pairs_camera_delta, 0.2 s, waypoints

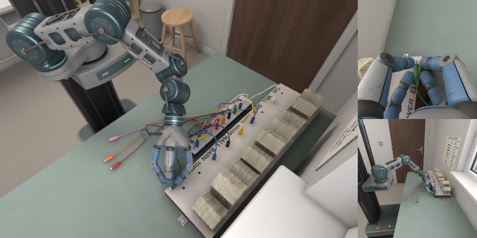R -25 179 624, -5 100 -2, 10 3 99, 20, tips 0 -19 158, 19 0 157, 0 20 158, -22 0 158. Camera 1404, -5 -60 -80

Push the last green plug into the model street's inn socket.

position x=+1 y=+3 z=+6 rotation rx=-5.0 ry=-0.5 rz=+6.6 grip=-1 thumb thumb_x=+0 thumb_y=+1 thumb_z=+0 index index_x=-1 index_y=+0 index_z=+0 middle middle_x=+0 middle_y=+0 middle_z=+0 ring ring_x=+1 ring_y=+0 ring_z=+0
